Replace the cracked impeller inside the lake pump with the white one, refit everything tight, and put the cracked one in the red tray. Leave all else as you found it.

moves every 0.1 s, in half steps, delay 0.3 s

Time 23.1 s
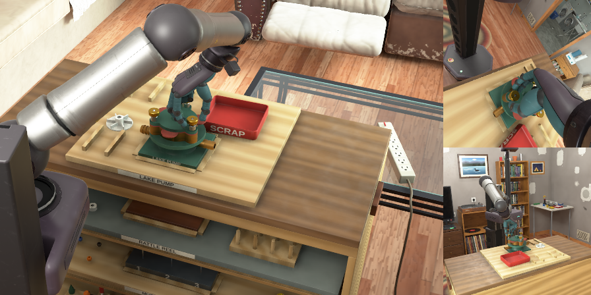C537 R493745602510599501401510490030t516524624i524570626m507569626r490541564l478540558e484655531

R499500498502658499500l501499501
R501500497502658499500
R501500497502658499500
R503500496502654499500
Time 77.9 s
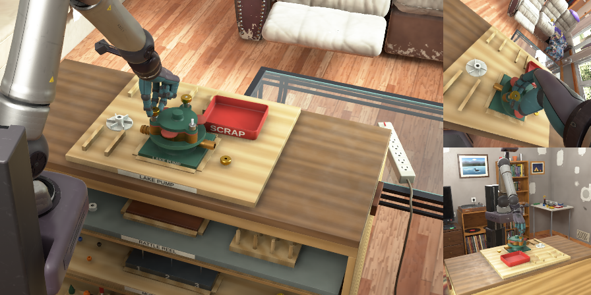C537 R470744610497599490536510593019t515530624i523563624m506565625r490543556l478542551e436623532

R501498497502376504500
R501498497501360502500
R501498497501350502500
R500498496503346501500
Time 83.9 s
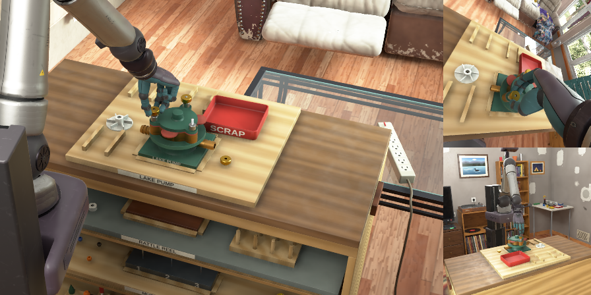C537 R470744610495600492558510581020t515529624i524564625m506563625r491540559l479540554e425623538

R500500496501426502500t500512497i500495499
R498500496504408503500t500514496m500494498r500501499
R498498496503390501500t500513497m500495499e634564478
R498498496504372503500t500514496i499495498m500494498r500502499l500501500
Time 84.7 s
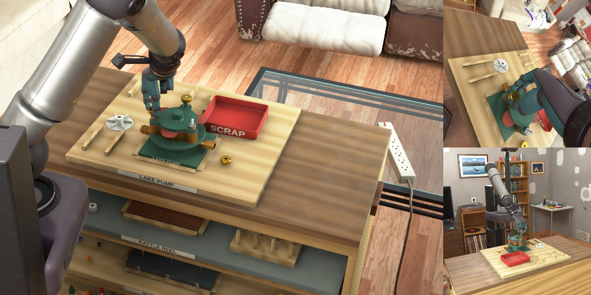C537 R470744610504599491463510592020t513529624i524564625m506563625r490542556l478542551e462631521

R499502494500344500500
R499502494500344500500
R499502494499344498500
R501502493499344498500
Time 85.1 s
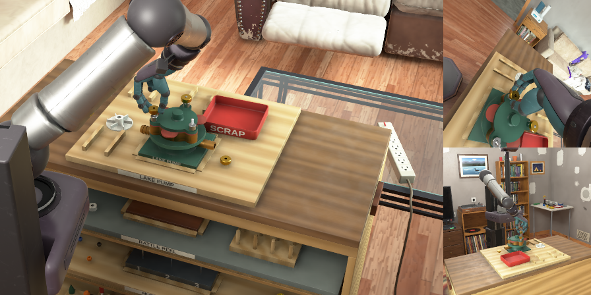C537 R470744610509600497406509532019t514530624i524564625m506563625r490543556l478542551e478645524

R499500494499346498500t501513496
R500500496497374499500t501506499i499497499m500497499
R500500496496414497500t500499500i500501500m500501500
R501500497497454499500t500498500i500503500m500503500
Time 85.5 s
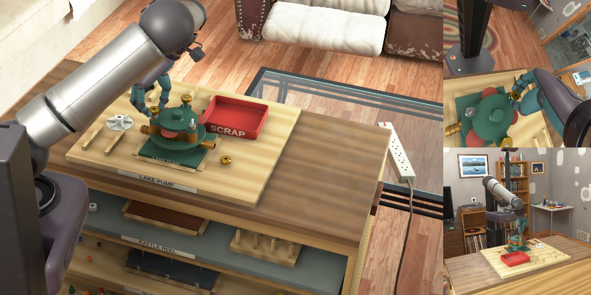C537 R470744610507600506415509448019t514530624i524564625m506564625r490543556l478542551e481655537

R500502496499480498500t501500500i500501500m500499500r500498505l500498504
Rt501506499i499497500m500496499r500497509l501497508
Rt502509498i499495499m500494498r500498505l501498505
Rr500501499l501500500
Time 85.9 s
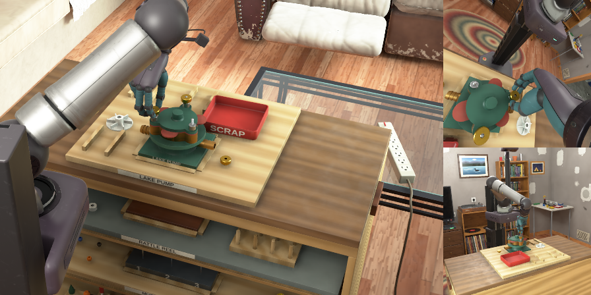C537 R470744610504600508450509414024t514528624i524566625m506566625r490543556l478542551e479657545

Rt501510498r500500497
R499498498t501512497i500496499m500495498r500500497
R499494498r500501497l500501498
Rm499494498r500501497
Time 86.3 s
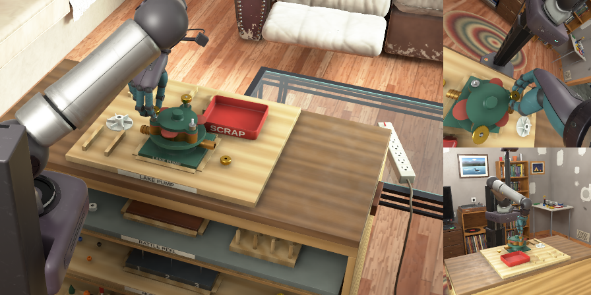C537 R470744610504600508451509413021t515529624i523564625m507564625r490541561l479540556e478657545

R498494496i499495499l500501498
Rr500501498l500501498
hold
hold
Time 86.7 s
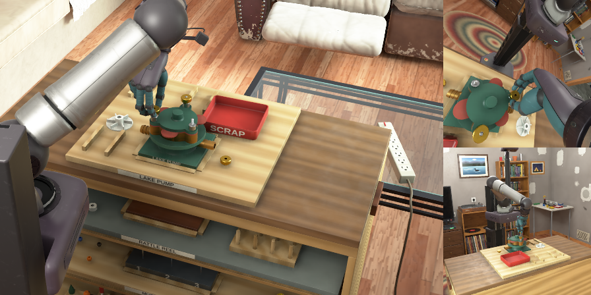C537 R470744610504600508451509413020t514530624i524565625m506564625r490542558l479541553e478657546

R498480496500508500500
R498460501500522500500
R497444517502560499500
R494444537502596499500
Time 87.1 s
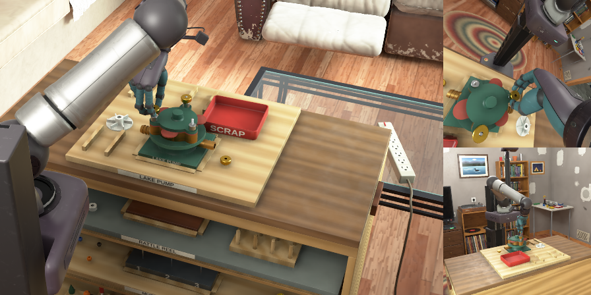C537 R470743610504600508451509413020t514530624i524565625m506564625r490542556l478542551e478657545

R489464559502624499500
R488486575501634502500t501513497i499494498r499501499
R487512582501638502500t501515496i499493498m500493498
R488528584501640502500t501516495i499492497m500492497
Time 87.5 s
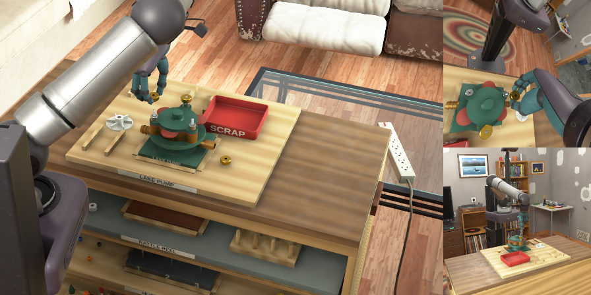C537 R469735614508600506424510436020t514530624i524565625m506564625r490542556l478542551e477654543

R488542580503642501500i499492498e497510517
R488550575503642501500
R488556571502642499500
R490562565502640499500
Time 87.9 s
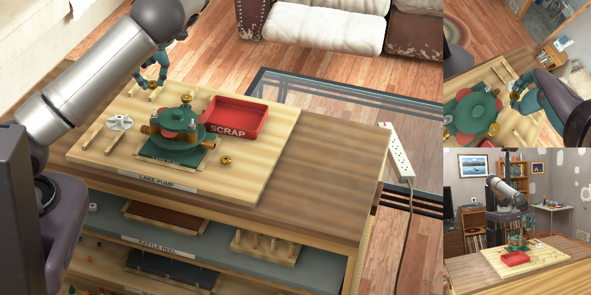C537 R468737627510600498401510507019t514530624i524565625m506564625r490543556l478542551e477653543

R489570559502640499500
R492574551504638498500
R494574541504632498500
R495572534503624496500
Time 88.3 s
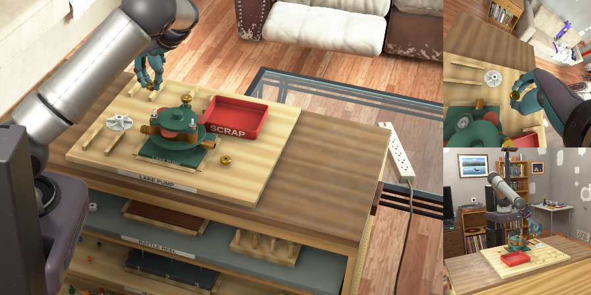C537 R466746639506599491436511576019t514531624i524565625m506564625r490543556l478542551e473649543

R496572524503616496500
R497572517503612496500
R500564509503596496500
R500550504503564496500
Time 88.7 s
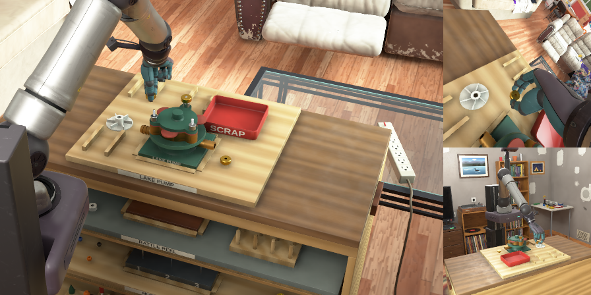C537 R465758646498599489505511599019t514531624i524565625m506564625r490543556l478542551e457643554

R501534502502532495500t500509497i499495498m500495498
Rt500502500i500499500m500499500
R502512495t500498500i500502500m500502500
Rt500497500i500504500m500504500
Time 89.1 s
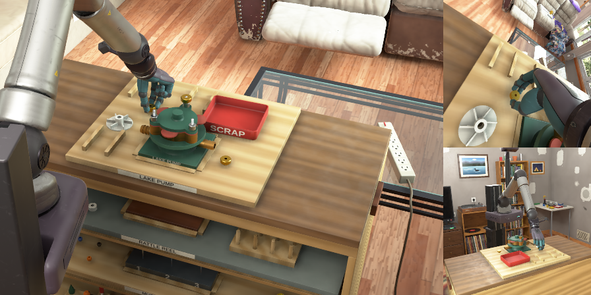C537 R464768648494599492551510585019t514531624i524565625m506564625r490543556l478542551e430646570

R502504495t501494500i500507500m500507500r500499501l500499501
Rt501493500m500507500r500499502
Rt501495500m500504500r500498506l500499503
Rr500499504l501498506
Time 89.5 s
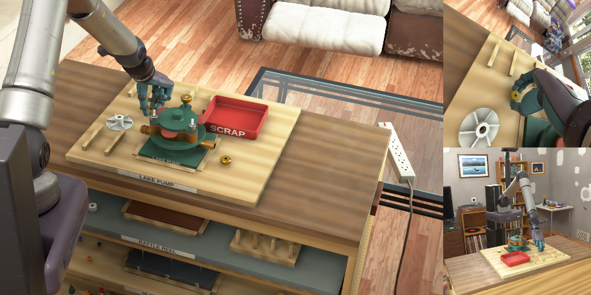C537 R464770648495600492554509584025t514527624i524567625m506567625r490543556l478542551e425648573

Rr501497504
R501500497r500499505l500500503
R501498497l500500502
hold
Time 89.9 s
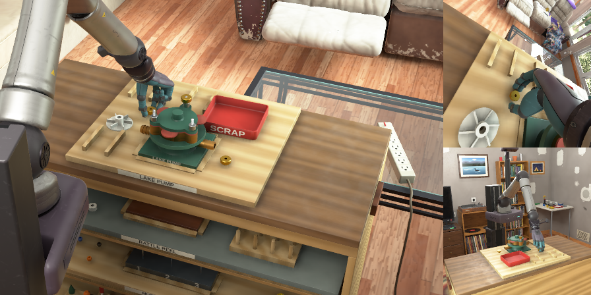C537 R464770648495600492554509584035t515522624i524571625m506572625r490541561l478540556e425648573

hold
Rr500500501l501500501
hold
hold
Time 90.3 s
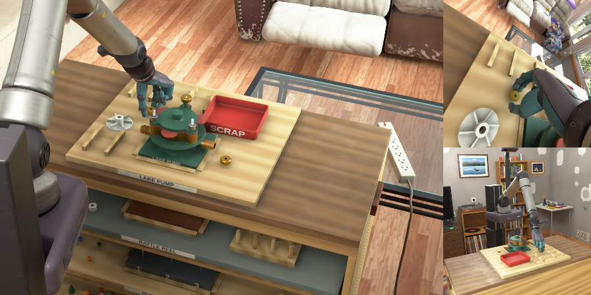C537 R464770648495600492554509584036t515522624i524572625m506572625r490540565l478539559e425648573

hold
hold
R503500496
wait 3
R502482495500514500500
R504462494500532500500m500499500
R505444493500564500500t501505499i500497499m500497499r500500499
R505436491500590500500t500500501i499500500m500499500r500501500
R506430490500612500500t501506499i500497499m500497499r500500499l500500499
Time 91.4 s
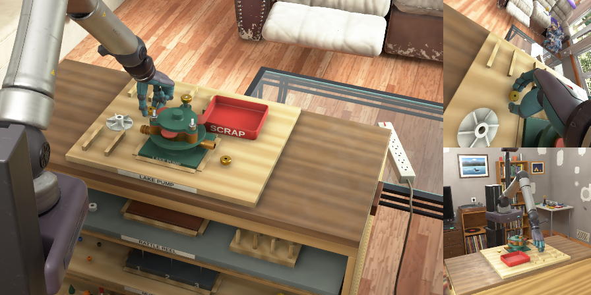C537 R465769648495600492555509583036t515522624i524572625m506572625r490540566l479540559e424648573

R508424489501624497500t500498501i500501501m500501501r500500501l500499500
R514424484500632496500m500501500
R522426476500634496500
R529434468498634496500
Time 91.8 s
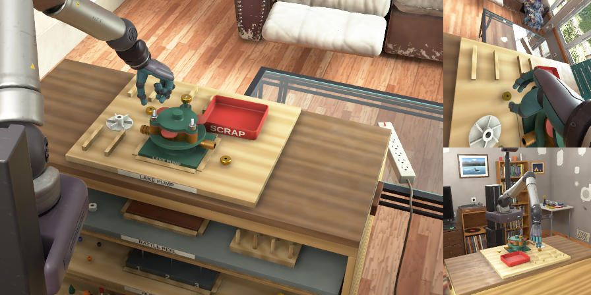C537 R466760647491599494584511553032t515524624i523571625m506570625r490540566l479540559e403651574

R534440461499634498500
R540450454497634499500
R544458449498634501500r500500499
R550468444498634501500
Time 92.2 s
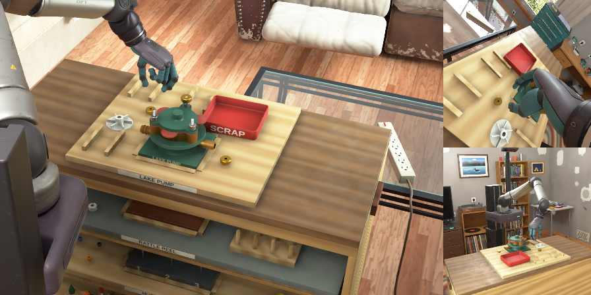C537 R469748645491600502598509482034t515522625i524572626m506571625r490540567l479539560e390663579

R554476442498634501500
R555484439498636501500
R557494438498634501500e654558522
R553506440498630501500e647554512
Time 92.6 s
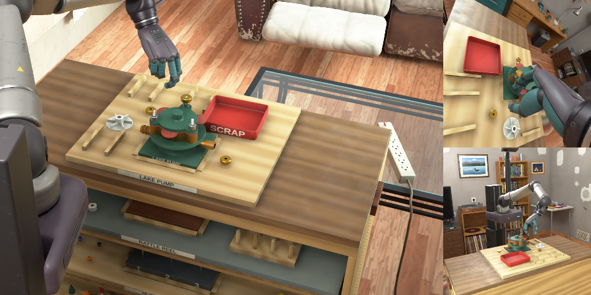C537 R475740638495600508559510420034t515522625i524572626m506571625r490540566l479539559e401669585

R548516445498620501500
R533516459499588503500
R519510475499550503500
R505504487501520502500
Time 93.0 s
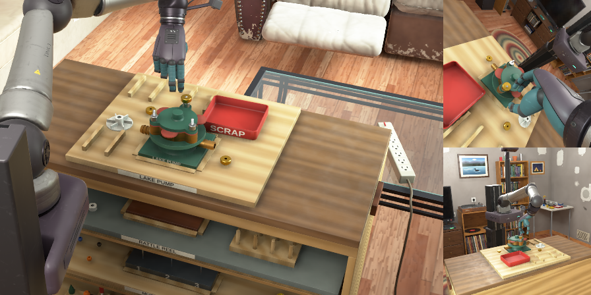C537 R484738630502600509488510401034t515522625i524572626m506571625r490540566l479539559e420673588

hold
hold
hold
R498514496t500503499i500497499
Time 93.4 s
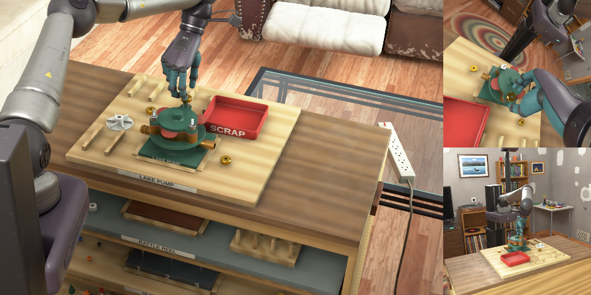C537 R489740625504600507452508413034t515522625i524572626m506571625r490540566l479539559e430675587

R498528496t501508498i500495499m500497499r500501499l500501499
R498534496t500505500i500494500m500496500r500501500l500501500
R497528495
R497516495t499501501i500496500m500497501r500500501
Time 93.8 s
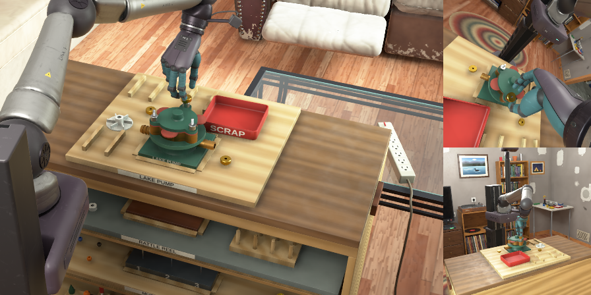C537 R488740625504600508451509413034t515523624i524571626m506571625r490540566l479539559e430675587

R497508495502492499500t500503500i500497500m500496500
R500504496502452499500t500501500i500499500m501500500
R500502496502404499500t500506498i499497499m500498499r500500499l501500499
R501502497502366499500t501509498i499496499m500498499r500500497l501500497
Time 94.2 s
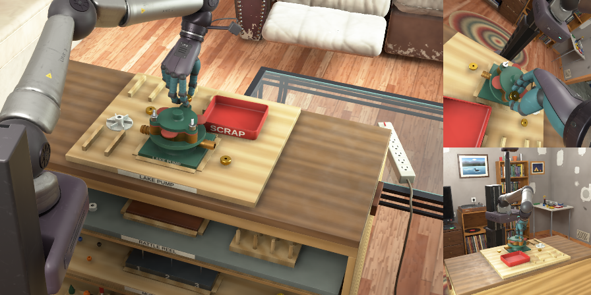C537 R488745625504600508451509413024t515527624i524565626m506567625r490541566l478540559e430676588

R499500498500350500500t500511497i499495498m500496498
R499498498499344498500t499511497i500494498m500496498r500500497
R499498498499344498500t499513496m500495498r500500497l501500498e403464479
R501498497499344498500t499514496i499493498l501500498
